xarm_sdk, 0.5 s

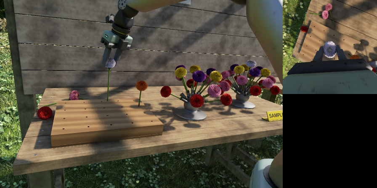R 704 -35 232, 36 -1 -93, -16 -99 -5, 43. Base. Camera 205 537 349, 49 -82 -30, -84 -53 8
arm.set_servo_cartesian([704.4, -35.4, 231.8, -176.7, -20.8, -10.2])
arm.set_gripper_position(329)
base.move(0.0, 0.0, 0.0)

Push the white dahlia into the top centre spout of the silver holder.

arm.set_servo_cartesian([643.4, -107.1, 325.0, -174.2, -15.3, -24.2])
arm.set_gripper_position(298)
base.move(-0.1, 0.0, 0.0)
